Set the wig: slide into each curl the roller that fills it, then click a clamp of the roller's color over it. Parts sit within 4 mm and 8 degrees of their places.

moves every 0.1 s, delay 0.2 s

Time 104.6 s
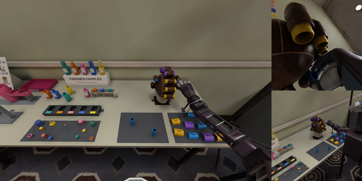C542 R569591373497500600435424498015t513525604i520552605m505552605r492536547l482535543e601592267 E500542

Rt502514496m500496499
hold
Rt501511497i499494498m500497499
Rt500504499i500498499m500499500
Rt500499500i500501500m500501500
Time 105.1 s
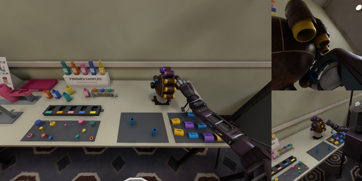C542 R569591374497500600435424498015t514524604i520552605m505552604r492536547l482535543e600593268 E500542

Rt500497500i500503500m500503500
Rt500497500i500504500m500504500
hold
Rt500500499
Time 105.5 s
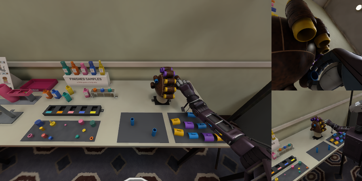C542 R569591375497500600435424498019t513522604i520554605m505553603r492536547l482535543e600593268 E500542

Rt500501500m500503502
R499500499m500504502
R500500491499499500500
R501500481498499500500
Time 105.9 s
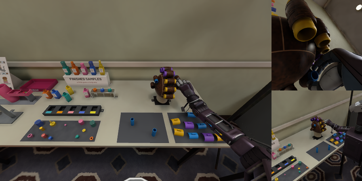C542 R569591374497500600435424498022t513521604i520556605m505555604r492536547l482535543e600593268 E500542

R506500470492498498500t500499500i500502500m500502500r500499502l500499502
R510502465486497495500m500501500r500499503l500498504
R508503465483496494500r500497504l500499503
R503504468482496494500t499499500r500499505
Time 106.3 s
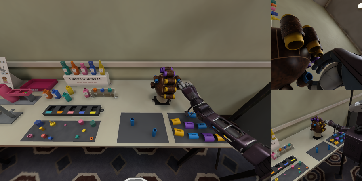C542 R571592366495508600434425503024t513521604i520557605m505558605r492535548l482534544e605590261 E500542

R497505471482495494500l500500501
R491506473481495494500r500501503l500500501
R486507475481496495500r500500502l500500501
R482507477482496495500l501500501
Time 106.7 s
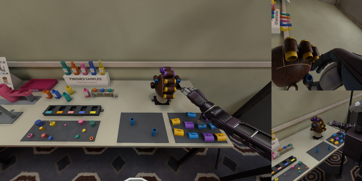C542 R571595353491534594427433517026t513520604i520558605m505558605r492534554l482533546e614575250 E500542

R478508479482495494500l501500501
R475508480482495494500l500500501
R473509480482495494500l500500501
R472510480482495494500l500500501
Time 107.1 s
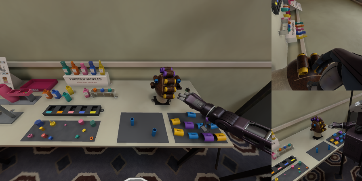C542 R564599343489558581421446528026t512520604i520558605m505558605r492534555l482533548e617565246 E500542

R471510480482495495500l500500502e498507506
R471510481482495495500
R471510481482494495500
R472509482482494495500
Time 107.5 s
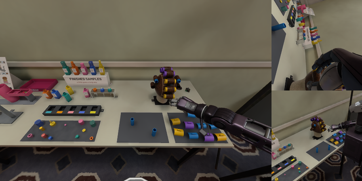C542 R553604335490577563415460535026t512520604i520558605m505558605r492534555l482533549e617565248 E500542

R473510482482494495500
R474511483482494494500
R475511484482493495500
R476510484483493495500
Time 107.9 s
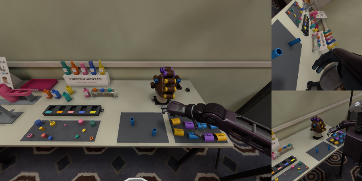C542 R542608326492591540410476536026t512520604i520558605m505558605r492534555l482533550e614572254 E500542

R476511483483493495500
R476512483483493495500
R479515486484494495500
R482517488487495496500
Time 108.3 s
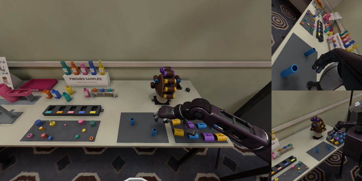C542 R532613319496599515405491531026t512520604i520558605m505558605r492534555l482533550e608580264 E500542

R489515492
R496511497498500499500
hold
R500502500500500500500
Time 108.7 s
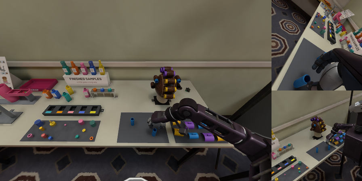C542 R527620314500600500403500526026t512520604i520558605m505559605r492534555l482533550e603585271 E500542

hold
hold
R499507500t500498500i500502500m500502500
R498514500
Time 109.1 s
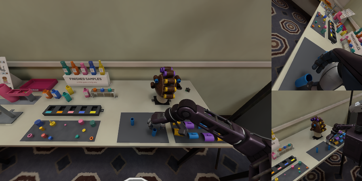C542 R527621314500600500403500526026t512520604i520558605m505558605r492534555l482533550e602586271 E500542

R498515500
R499512500
hold
hold
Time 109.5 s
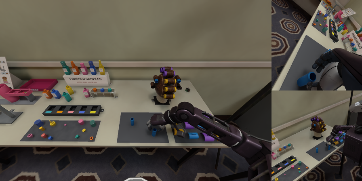C542 R527626314500600500404500526029t512518604i520560605m505560605r492534555l482533550e602588270 E500542

R499500500
hold
Rt500505500i500496500m500495500
hold
Ri500496500m500495500
Rt500503500i500496500m500495500
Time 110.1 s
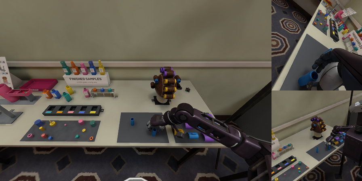C542 R527627314500600500403500526025t512520604i520558605m505558605r492534555l482533550e602588270 E500542

Rt500503500i500496500m500495500
Rt500501500i500496500m500498500
Rt500498500i500495500m500501500
Rt501504499i500499500m500498499
